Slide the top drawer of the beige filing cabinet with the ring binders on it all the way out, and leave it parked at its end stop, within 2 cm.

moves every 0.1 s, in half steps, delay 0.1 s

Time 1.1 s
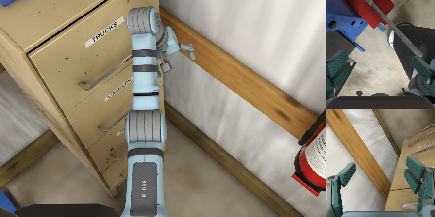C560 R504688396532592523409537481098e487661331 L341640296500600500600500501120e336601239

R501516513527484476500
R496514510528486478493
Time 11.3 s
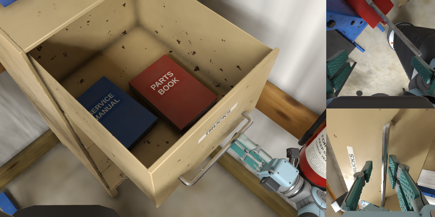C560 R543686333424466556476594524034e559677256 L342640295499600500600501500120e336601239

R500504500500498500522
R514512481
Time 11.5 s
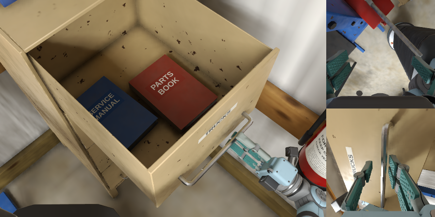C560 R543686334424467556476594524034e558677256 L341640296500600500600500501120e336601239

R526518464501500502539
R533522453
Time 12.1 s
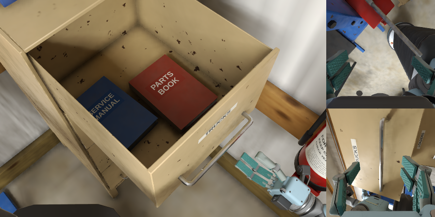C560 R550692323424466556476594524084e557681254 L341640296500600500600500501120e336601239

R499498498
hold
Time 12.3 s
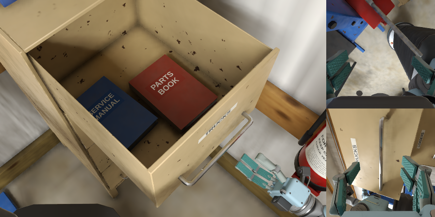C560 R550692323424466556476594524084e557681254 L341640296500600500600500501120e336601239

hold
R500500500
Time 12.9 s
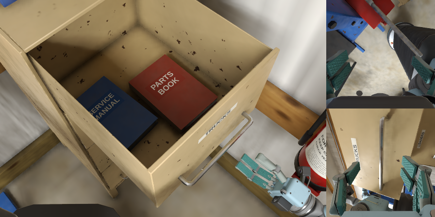C560 R550692323424466556476594524084e557681254 L341640296500600500600500501120e336601239

hold
hold
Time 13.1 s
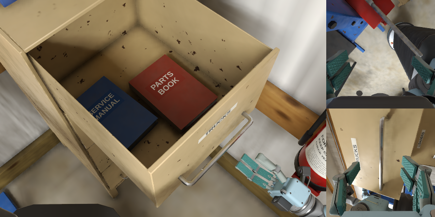C560 R550692323424466556476594524084e557681254 L341640296500600500600500501120e336601239

done
